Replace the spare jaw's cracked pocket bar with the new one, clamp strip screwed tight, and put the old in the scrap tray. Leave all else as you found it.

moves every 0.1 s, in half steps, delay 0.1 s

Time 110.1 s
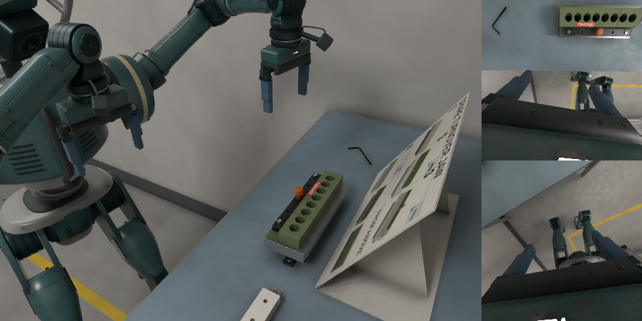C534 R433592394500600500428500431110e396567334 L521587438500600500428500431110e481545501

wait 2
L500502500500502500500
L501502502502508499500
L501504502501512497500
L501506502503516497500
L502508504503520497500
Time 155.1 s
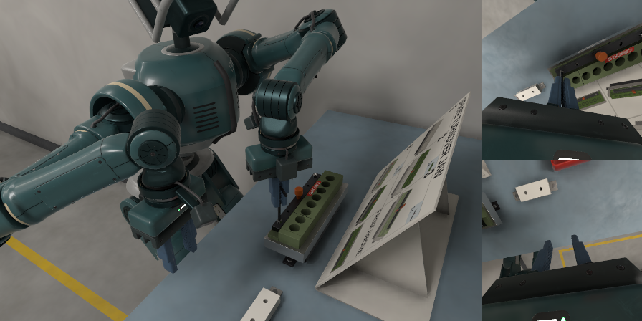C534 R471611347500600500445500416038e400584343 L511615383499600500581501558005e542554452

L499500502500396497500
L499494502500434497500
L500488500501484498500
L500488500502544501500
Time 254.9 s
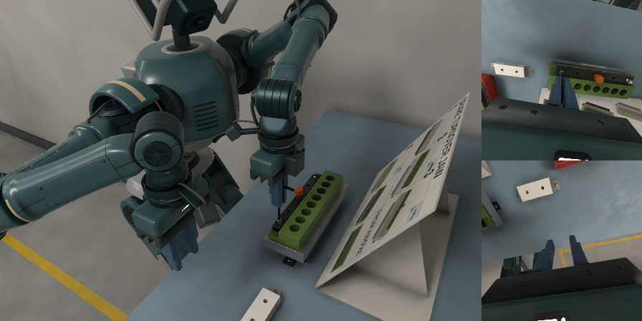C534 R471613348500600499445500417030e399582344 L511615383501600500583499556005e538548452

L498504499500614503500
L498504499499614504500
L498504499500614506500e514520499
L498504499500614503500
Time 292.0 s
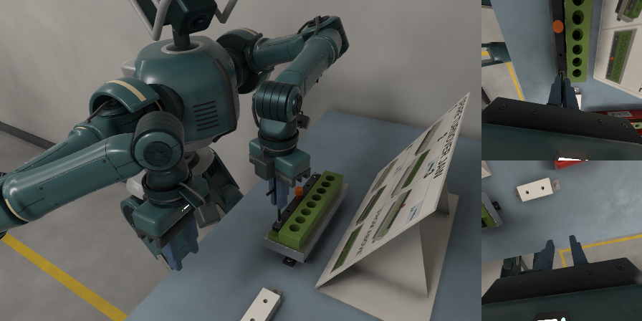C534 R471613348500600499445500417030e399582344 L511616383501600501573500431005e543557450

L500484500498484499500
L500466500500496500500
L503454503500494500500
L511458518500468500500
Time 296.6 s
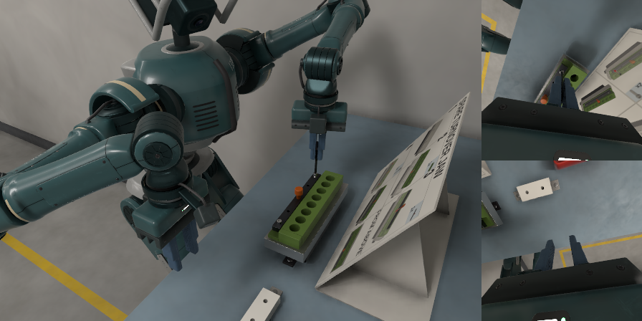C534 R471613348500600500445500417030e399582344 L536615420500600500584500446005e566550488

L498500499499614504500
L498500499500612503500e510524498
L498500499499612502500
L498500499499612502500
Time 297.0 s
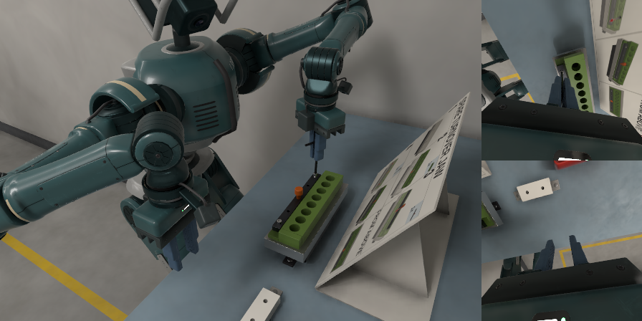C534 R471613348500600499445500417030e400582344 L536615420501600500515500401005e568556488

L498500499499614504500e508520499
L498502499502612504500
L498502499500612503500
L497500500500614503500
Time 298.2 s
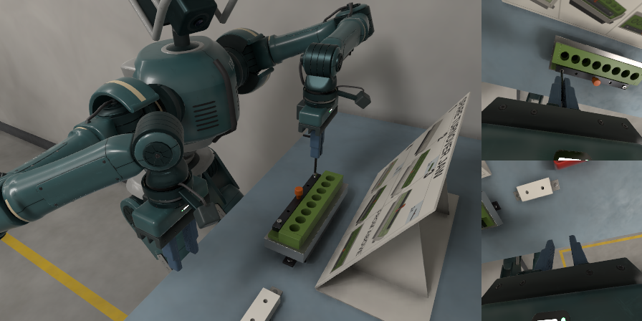C534 R471613348500600500445500417030e399582344 L536613420500600500468500405005e569559488

L500500500501386498500e490472505
L500500500501388498500
L500498500500388497500
L500500500500386497500
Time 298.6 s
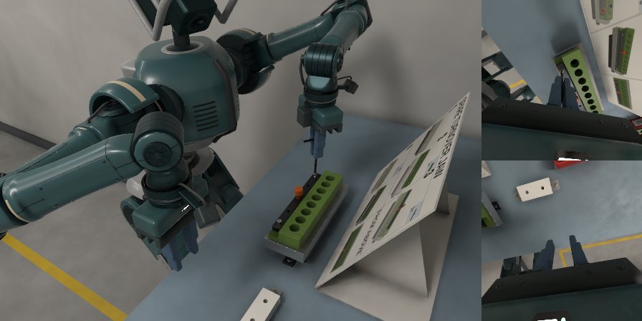C534 R471613348500600500445500417030e399582344 L536613420500600500549500413005e567553488

L500500500498386499500e486470504
L500500500500388497500
L499498502501386498500
L500500500501386498500
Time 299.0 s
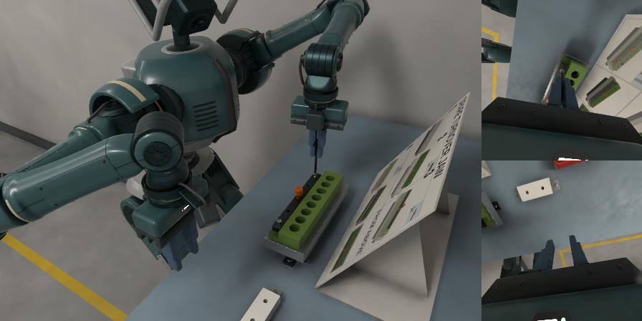C534 R471613348500600499445500417030e399582344 L536613420500600500598500480005e564547489

L502500501500388497500e480466502
L500500500500388497500
L500498500500388497500
L500500500500388497500
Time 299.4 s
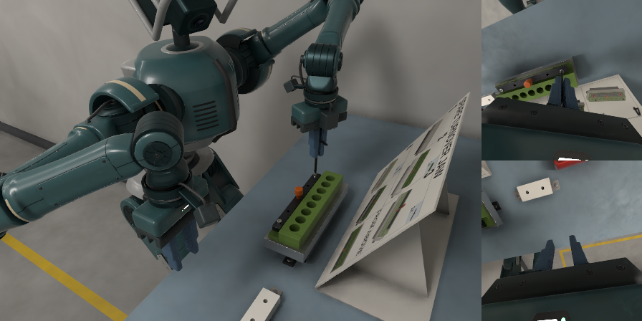C534 R471613348500600499445500417030e399582344 L536613420500600500580500560005e560540489

L500500500500386497500e472464499
L500500500501388498500
L500498500500396500500
L500500500500434500500
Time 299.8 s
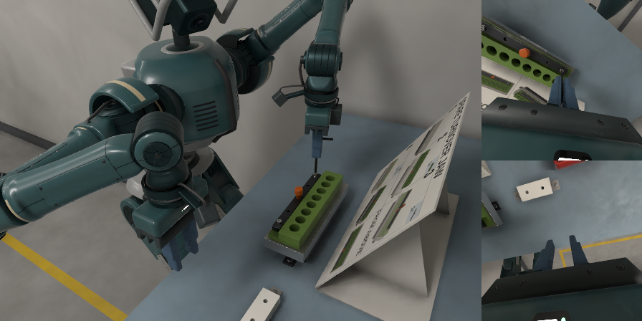C534 R471613348500600500445500417030e399582344 L536613420500600500503500600005e554533489

hold
hold
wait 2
L500502500
L501508498
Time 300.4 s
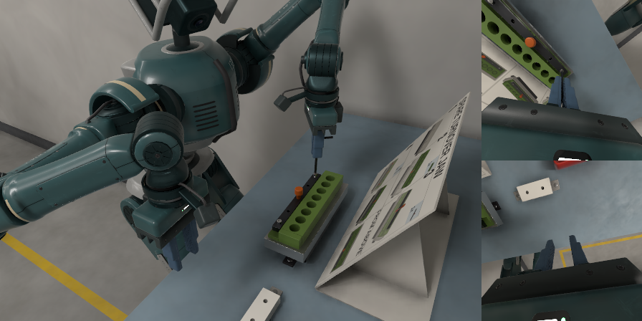C534 R471613348500600499445500417030e399582344 L536613420500600500500500600005e553533489

L502512501500508500500
L500508500500546500500e510510501
L500502500499588502500e521522502
L500502500499608502500
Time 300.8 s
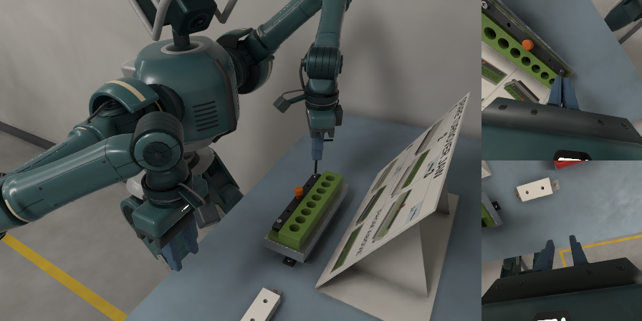C534 R471613348500600499445500417030e399582344 L536614420500600500523500597005e556535488

L500502500499612502500
L501502498500612503500
L501502498500614503500
L501502498499614502500e520530501
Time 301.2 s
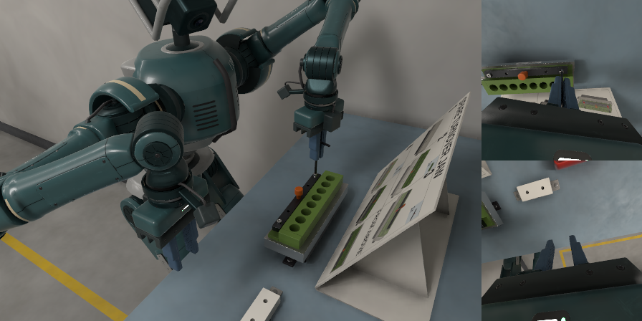C534 R471613348500600499445500417030e399582344 L536614420500600501593500537005e562543489

L500502500499612502500
L501502498499612502500
L501502498500612503500e516528500
L501502498499612504500
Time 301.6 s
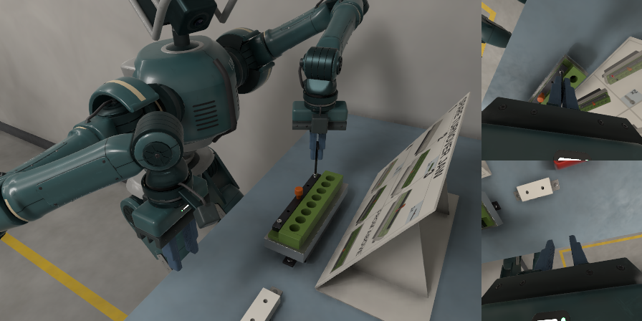C534 R471613348500600499445500417030e399581344 L536614420500600500589500455005e565549488

L498502499500612503500
L498502499499612502500
L498500499500614503500e508522499
L500500500499614504500
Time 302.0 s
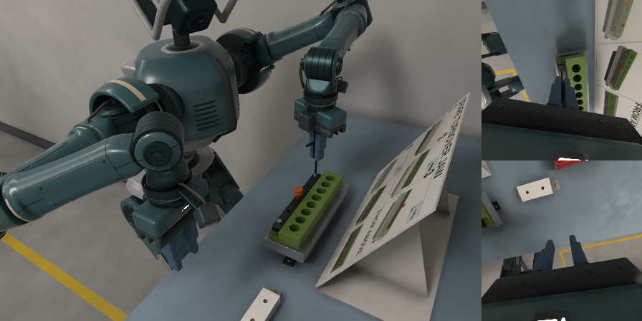C534 R471613348500600499445500417030e399582344 L536615420500600500526500403005e568555488

L498500499500612503500
L498500499500612503500
L498500499500614503500e507520498
L500500500499612504500
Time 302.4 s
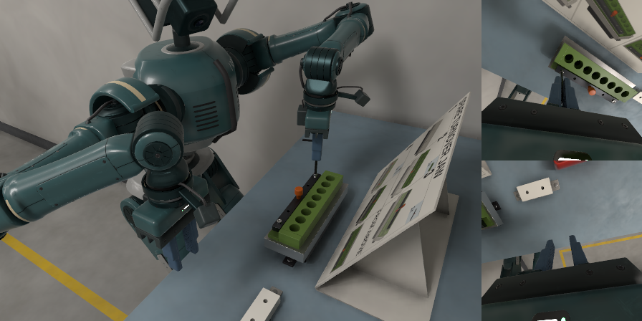C534 R471613348500600499445500417030e400582344 L536615420500600501453501411005e570561487

L500500500500604503500
L498494499499566502500
L498486499500516500500
L500486500500456500500e495478503
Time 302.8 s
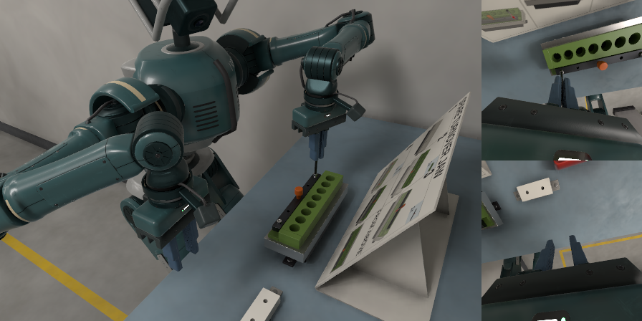C534 R471613348500600499445500417030e400582344 L536614420500600500412500453005e570563487

L500496500501410498500
L500500500500390497500
L500500500500388497500
L500500500498388499500e492474506
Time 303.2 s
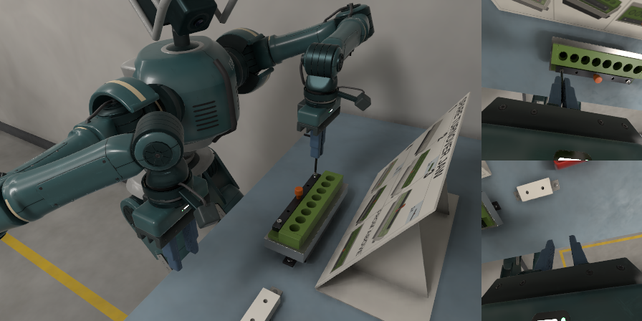C534 R471613348500600500445500417030e399582344 L536613420500600500458500409005e569558488

L500500500498388499500
L502500501500388497500
L500500500501388498500
L500500500501388498500e487470502
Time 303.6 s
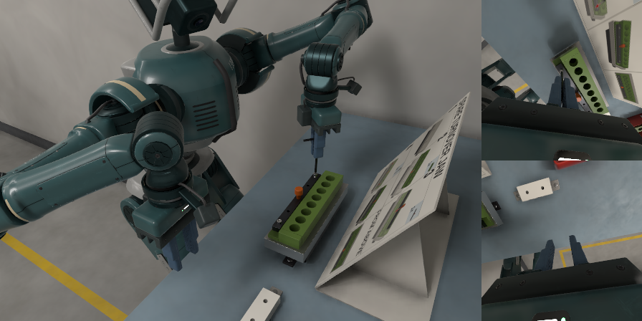C534 R471613348500600499445500417030e399582344 L537613420500600500550500413005e567553488

L500500500500388497500
L500500500500386497500
L499500502498386499500e483470504
L500500500500388497500
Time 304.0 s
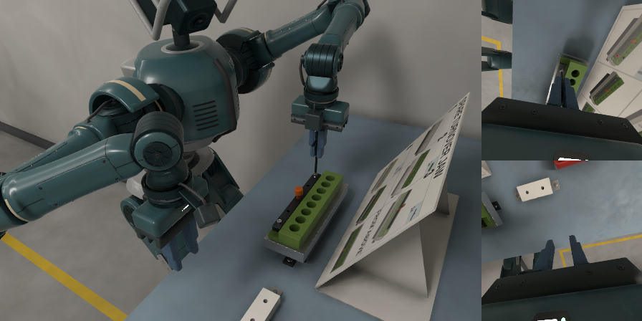C534 R471613348500600500445500417030e399582344 L536613420500600500595500470005e564546489

L500498500500388497500
L500498500501386498500
L502500501501386498500e476464501
L500500500500388497500
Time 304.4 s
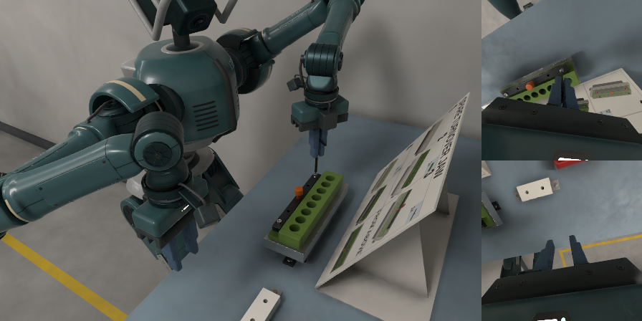C534 R471613348500600499445500417030e399582344 L536613420500600500586500552005e559539489

L500500500500388497500
L500500500500386497500
L500498500500394497500e469466497
L500498500500434500500
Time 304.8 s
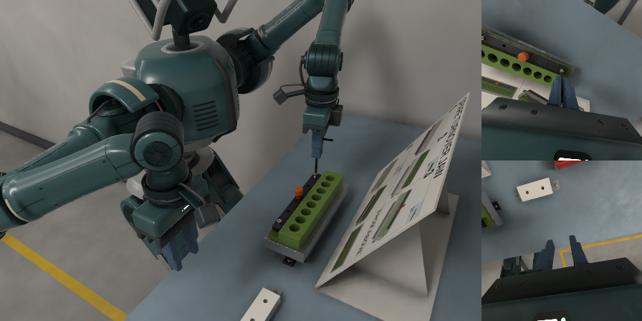C534 R471613348500600499445500417030e399581344 L536613420500600500518500598005e553532489

L500500500
hold
hold
L499508502
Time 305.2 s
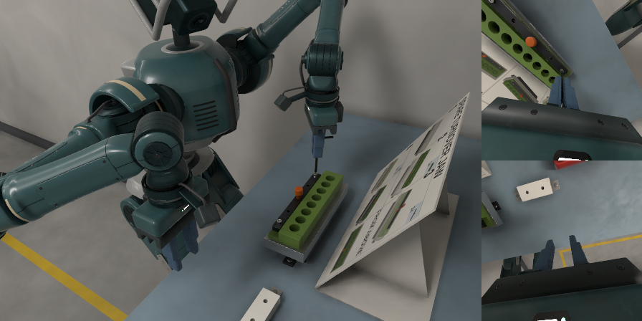C534 R471613348500600500445500417030e399581344 L536613420500600500499500600005e552531489

L499516502500508500500
L500512500500546500500
L500504500500588500500
L500502500500610503500e527532502
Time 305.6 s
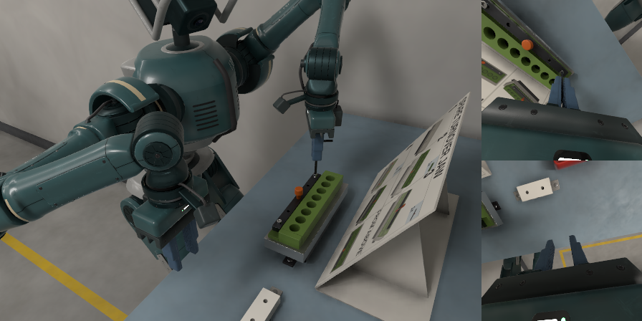C534 R471613348500600500445500417030e399581344 L536615420500600500523500597005e556535488

L500502500500614503500
L500502500500614503500
L500502500500612503500
L500502500500612503500
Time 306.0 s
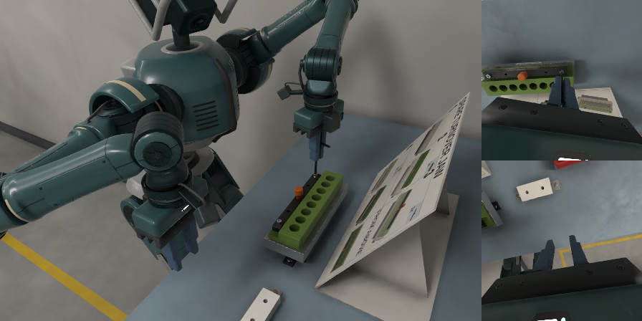C534 R471613348500600499445500417030e399582344 L536615420500600501593499538005e561542488

L500502500499614504500e519530503
L500502500499612504500
L500502500499612502500
L498502499500614503500
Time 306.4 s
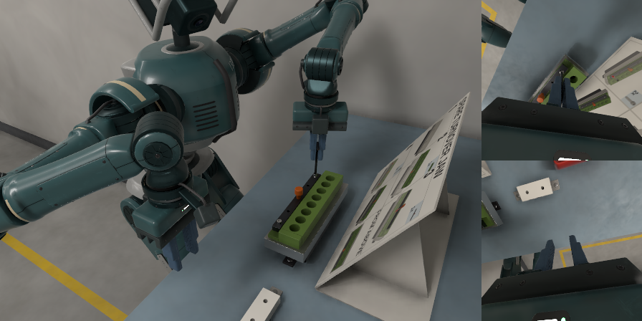C534 R471613348500600499445500417030e399582344 L536615420500600500594500465005e565549489

L498502499500612503500e513526498
L498502499500612503500
L498502499499614504500
L498502499499614504500
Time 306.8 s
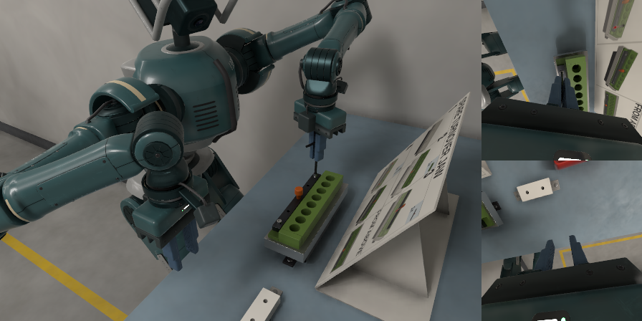C534 R471613348500600499445500417030e399582344 L536615420501600500525500403005e568555488

L498500499500612503500e508522499
L498500499500612503500
L498502499500612503500
L498502499500612503500e507520498
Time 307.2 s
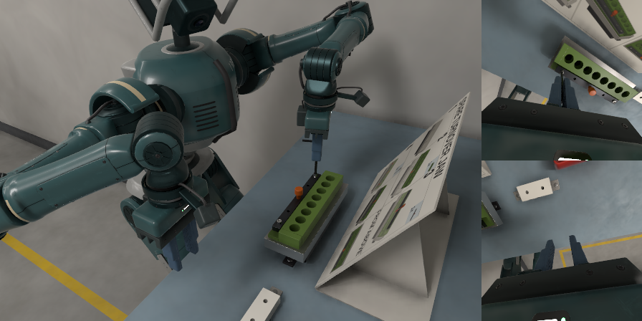C534 R471613348500600500445500417030e399582344 L536615420501600500454500411005e570561487

L498500499500606503500
L500494500500566503500
L500486500499516502500
L500488500500456500500
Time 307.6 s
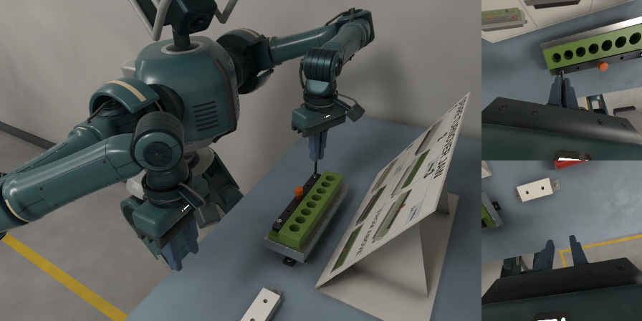C534 R471613348500600500445500417030e399582344 L536614420500600500412500453005e570562487

L500496500501410498500
L500500500501390498500e492472504
L500500500500388497500
L500498500500388497500
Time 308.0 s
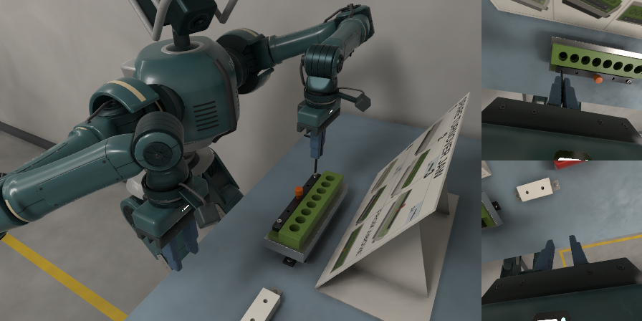C534 R471613348500600500445500417030e399582344 L537613420500600500458500409005e569557488

L500500500500386497500
L500500500498386499500e489472504
L499500502498388499500
L500500500500388497500
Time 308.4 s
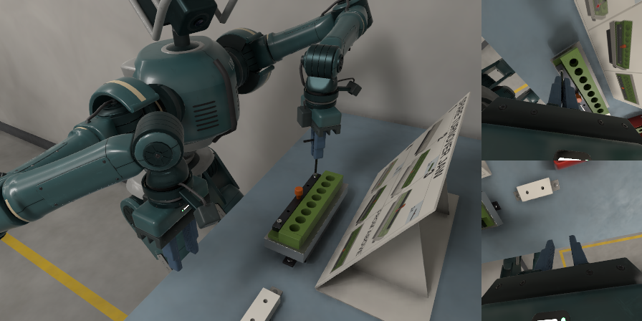C534 R471613348500600499445500417030e399582344 L536613420500600500550500413005e567552489

L500500500501388498500e486472501
L500498500501388498500
L500498500500388497500
L500500500500386497500e482468503
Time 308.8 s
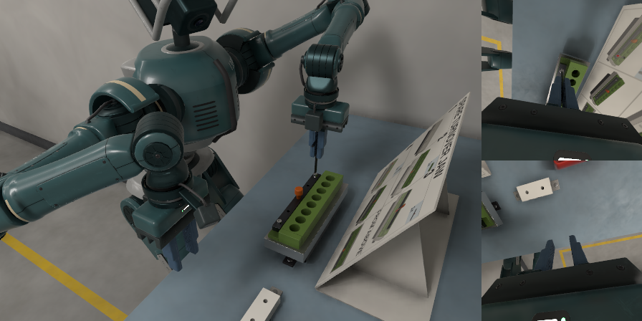C534 R471613348500600500445500417030e399582344 L536613420500600500595500470005e564546489

L500500500500388497500
L500500500500386497500
L500500500498388499500e476466501
L500500500500388500500
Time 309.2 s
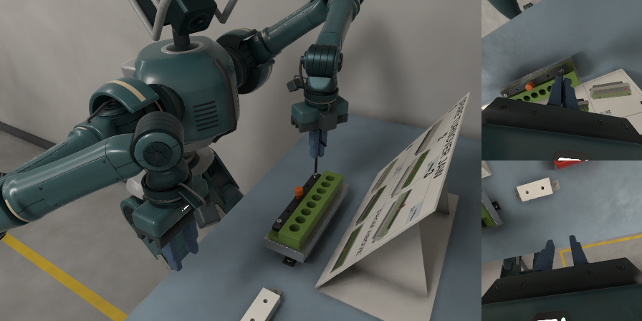C534 R471613348500600500445500417030e399582344 L536613420500600500586500552005e559539489

L500498500501386498500
L500500500501388498500
L500500500500396497500e466464497
L500500500500434497500
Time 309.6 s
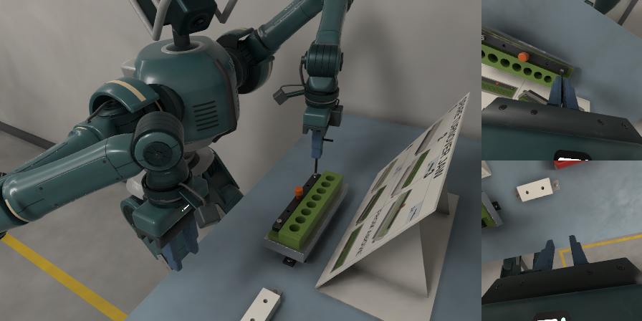C534 R471613348500600499445500417030e399582344 L536613420499600500519500598005e552532488

L500498500
hold
L500500500500500500500
L500500500
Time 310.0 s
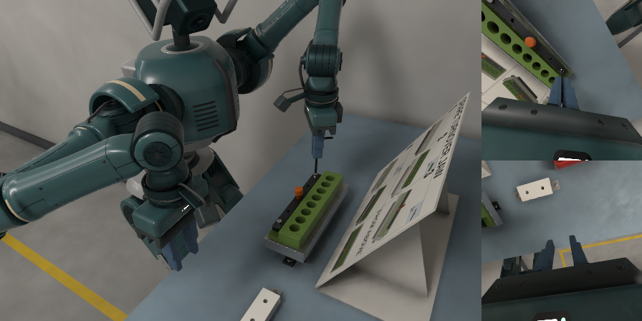C534 R471613348500600499445500417030e399582344 L536613420500600500499500600005e551530488

hold
L500508500
L500514500500508500500
L500510500502548501500
L500504500500590503500
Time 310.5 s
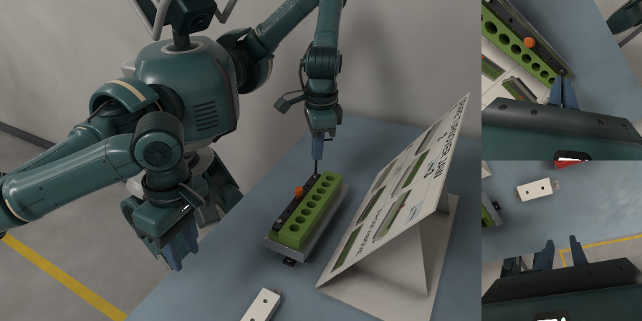C534 R471613348500600499445500417030e399582344 L536615420500600500506500600005e553532488

L500502500500608503500
L500502500499612502500
L500502500499614502500e526532504
L500502500499612504500
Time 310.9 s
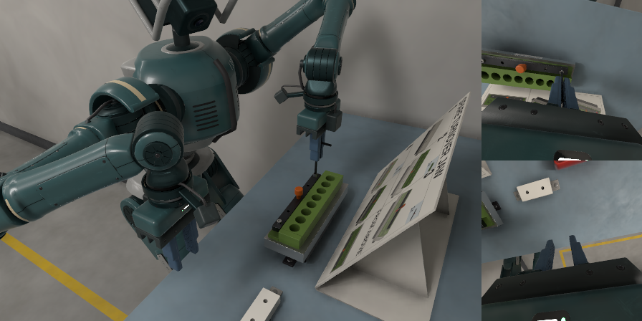C534 R471613348500600499445500417030e399582344 L536615420501600500583499556005e559540488

L500502500499612504500
L500502500500612503500e520530501
L498502499500614503500
L498502499500612503500
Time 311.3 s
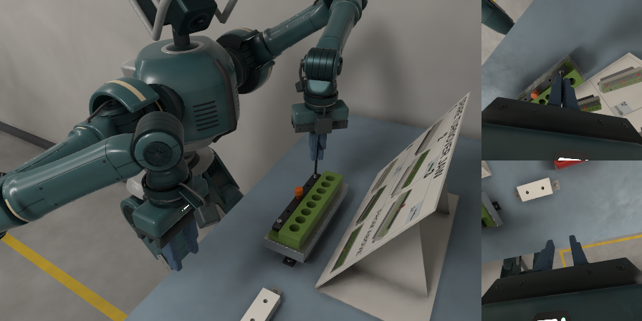C534 R471613348500600499445500417030e399582344 L536615420500600500599500486005e564547488

L498502499499612504500
L498502499499612504500e514526502
L498502499499614504500
L498500499500614503500
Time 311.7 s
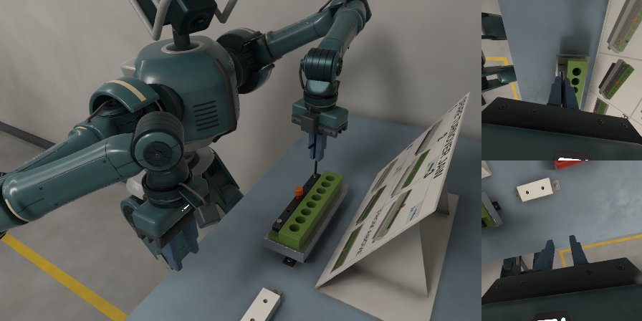C534 R471613348500600499445500417030e399581344 L536615420500600500555500416005e567553488

L498500499500612503500
L498500499499614504500e508524499
L498500499499614504500
L498500499500612503500
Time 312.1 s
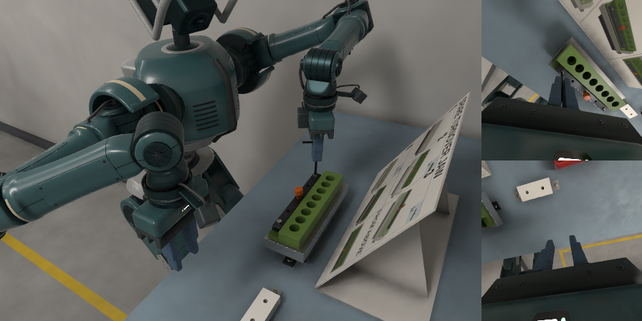C534 R471613348500600499445499417030e399582344 L536615420500600500473500404005e569559488

L498500499500612503500e507522498
L498500499500604503500
L498494499500566503500
L500486500499516502500
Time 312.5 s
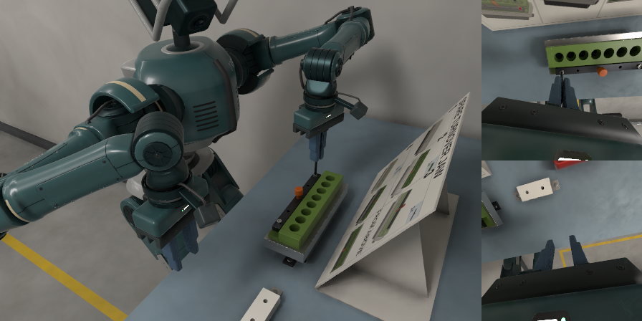C534 R471613348500600499445499417030e400582344 L536615420500600500413501450005e570563487

L500488500498456499500
L499496502500410497500e495476506
L499500502501392498500
L500500500500388500500
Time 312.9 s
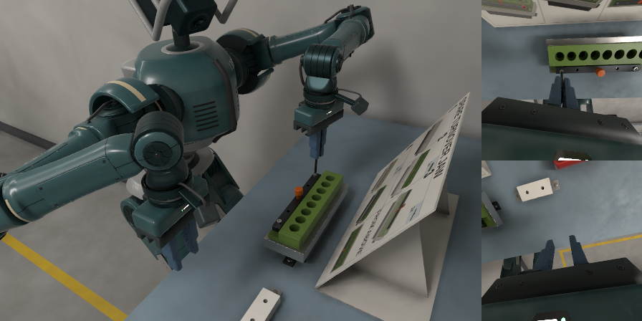C534 R471613348500600499445500417030e399582344 L536613420500600500448500414005e569559488

L500500500498386499500e490474505
L500500500500386497500
L500500500501388498500
L500500500501388498500e489472504
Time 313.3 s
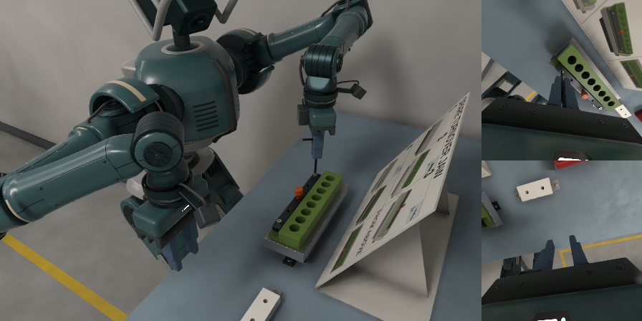C534 R471613348500600500445500417030e399582344 L536613420500600500531500405005e567553488

L500500500500388497500
L500500500500386497500
L500500500500388497500e485470503
L500498500500388497500
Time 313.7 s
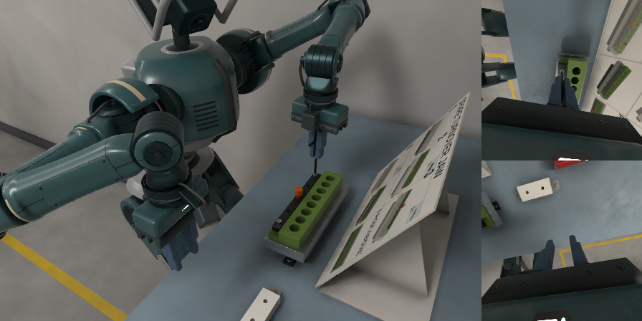C534 R471613348500600499445500417030e399582344 L536613420500600500587500451005e564547489

L500498500500388497500
L500500500500386497500e480468502
L500500500498388499500
L500500500500388500500e475464502
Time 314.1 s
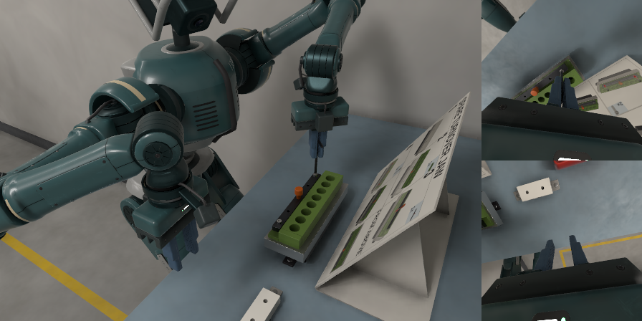C534 R471613348500600500445500417030e399582344 L536613420500600500591500542005e560540489

L502500501501386498500
L500498500501386498500
L500498500500388497500
L500500500500394497500
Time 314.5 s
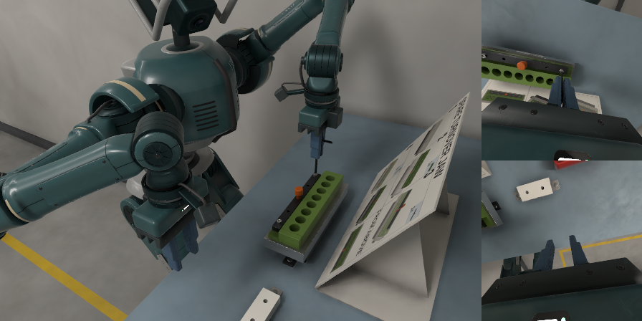C534 R471613348500600500445500417030e399582344 L536613420500600500529500596005e554533489

L499500502501434498500
L500500500500476500500
hold
hold
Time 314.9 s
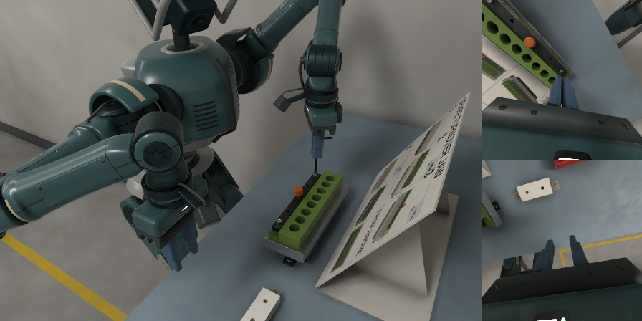C534 R471613348500600500445500417030e399582344 L536613420500600500499500600005e551530488

L500508500
L499514502500508500500
L499510502502548501500
L500504500502590501500e526526501
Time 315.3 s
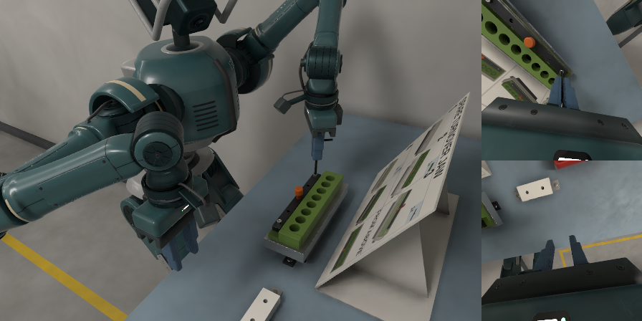C534 R471613348500600500445500417030e399582344 L536615420500600500514500599005e553532488

L500502500500610503500
L500502500500612503500
L500502500500612503500
L500502500499612504500e525532505
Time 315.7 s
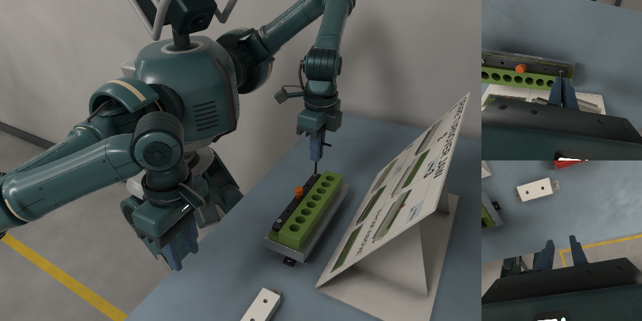C534 R471613348500600499445500417030e399582344 L536615420501600501583499556005e559540488

L500502500499612504500
L500502500499612502500
L498502499500614503500
L498502499500614503500e517530499
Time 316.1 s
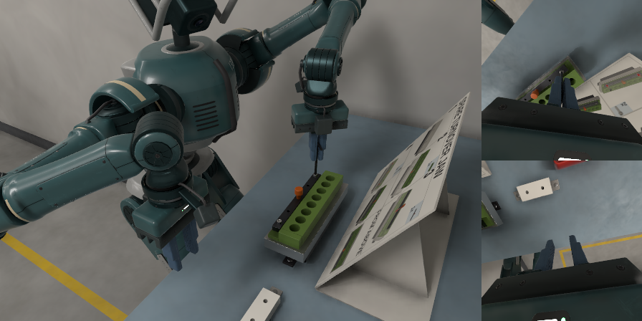C534 R471613348500600500445500417030e399582344 L536615420501600500599499485005e564547488

L498500499499612504500
L498500499499612504500
L498500499499612504500e514528499
L498500499499612504500
